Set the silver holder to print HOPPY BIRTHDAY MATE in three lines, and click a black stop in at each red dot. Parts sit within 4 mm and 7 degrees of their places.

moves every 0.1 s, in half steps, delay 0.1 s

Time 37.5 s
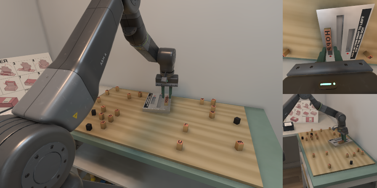C525 R531601450503598517402500519025e485488379

R411478530502470499500
R390486538502462499500
R381494541502458501500
R378498539502456501500
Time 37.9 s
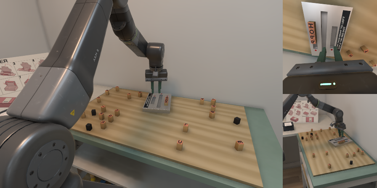C525 R514596456500598519400500499025e476485379

R384498538502458501500
R395500534502464501500
R413504529502470501500
R435510520501476502500
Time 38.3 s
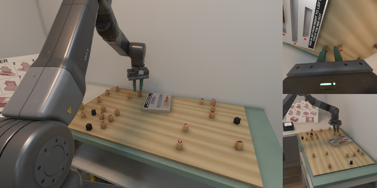C525 R489596465494598519405500469025e465485382

R454514514501484502500
R475512506502492499500
R488508502502496499500
hold
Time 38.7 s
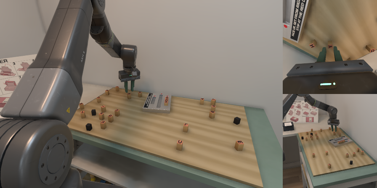C525 R478599468491598519410500457025e460487385

hold
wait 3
R501498498
hold
R501498498
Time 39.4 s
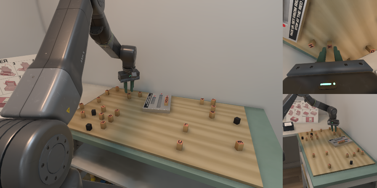C525 R478599468491598519410500457025e460488385

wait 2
R498506501
R497514503
R497522505
R497524505
